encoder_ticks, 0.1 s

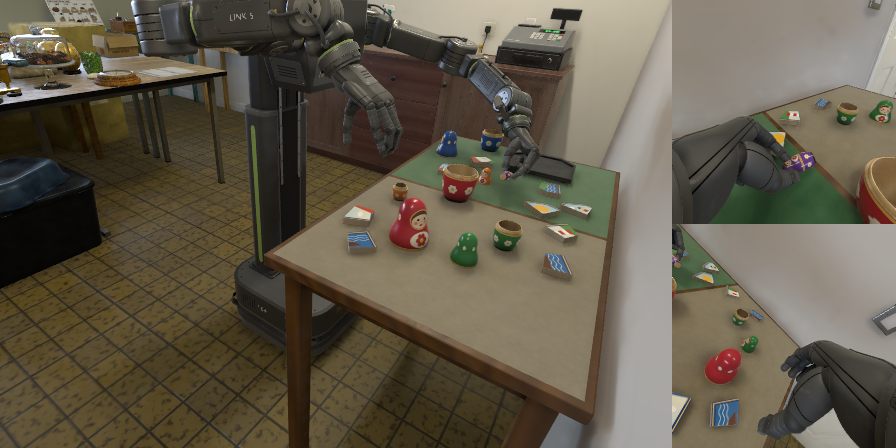R joints 121 85 -112 103 86 -62 14, 503 -431 1003, 0 0 -100, 99 10 0, 60, tips 12 2 105, 18 75 105, 3 76 105, -11 76 102, -23 77 91. L joints 78 22 -95 65 101 -26 32, 653 -18 862, -14 -63 -77, -97 23 -1, 3, tips 13 -28 105, 13 -51 105, 5 -37 58, -8 -34 52, -18 -33 47. Torso joints 662. Base. Camera 808 -953 1205, -49 71 -51, 81 59 5
3421,3015,774,3223,3027,1346,2203,60,12,2,105,18,75,105,3,76,105,-11,76,102,-23,77,91,2936,2300,972,2785,3196,1755,2416,3,13,-28,105,13,-51,105,5,-37,58,-8,-34,52,-18,-33,47,662,0,0,2048

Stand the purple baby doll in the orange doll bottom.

3420,3015,773,3223,3026,1348,2203,60,12,3,105,18,75,105,3,76,105,-11,76,102,-23,77,91,2990,2318,956,2834,3173,1751,2399,0,13,-33,103,14,-47,104,5,-36,59,-8,-34,52,-17,-33,47,663,0,0,2048
